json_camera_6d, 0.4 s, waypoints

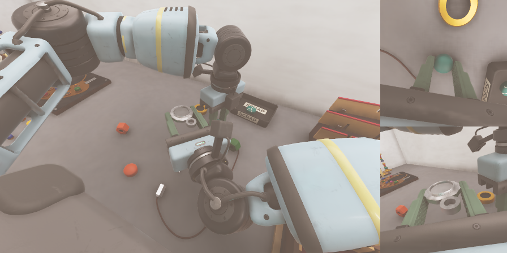R -20 -26 365, -36 -68 64, 93 -27 24, 50. L 83 -18 474, 1 68 74, 81 -44 40, 30. Base. Head 28 47. Camera 1153, 0 -68 -73
{"right": {"position": [-0.020, -0.026, 0.365], "rotation": [-0.005, -0.681, -0.732, 0.933, -0.267, 0.242], "gripper": 0.050}, "left": {"position": [0.083, -0.018, 0.474], "rotation": [-0.592, -0.589, 0.550, 0.806, -0.440, 0.397], "gripper": 0.030}, "base": [0.000, 0.000, 0.000], "head": [0.486, 0.819]}

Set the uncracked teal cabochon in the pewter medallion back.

{"right": {"position": [-0.020, -0.026, 0.364], "rotation": [-0.005, -0.681, -0.733, 0.933, -0.267, 0.242], "gripper": 0.034}, "left": {"position": [0.082, -0.024, 0.467], "rotation": [-0.592, -0.589, 0.550, 0.806, -0.439, 0.397], "gripper": 0.014}, "base": [0.000, 0.000, 0.000], "head": [0.486, 0.818]}
